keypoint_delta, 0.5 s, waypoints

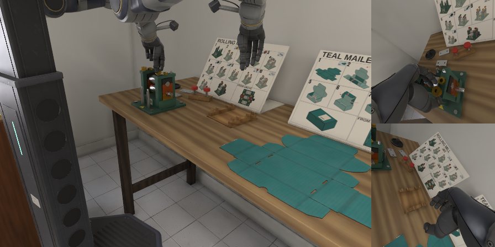R 184 165 832, 0 100 0, 27 0 96, 44, tips 15 17 124, 22 76 126, 4 76 126, -13 76 121, -27 78 109. L -110 227 1052, 1 100 0, -15 0 -99, 31, tips 15 -24 124, 23 -69 126, 6 -70 125, -10 -40 66, -21 -39 60. Base. Camera 411, 0 41 91, 100 0 0

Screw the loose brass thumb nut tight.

R499500500t500500500i500501500m500500500l500500500 L500505500510500495488500505t500500500i500500500m500501500r500500499l500500500
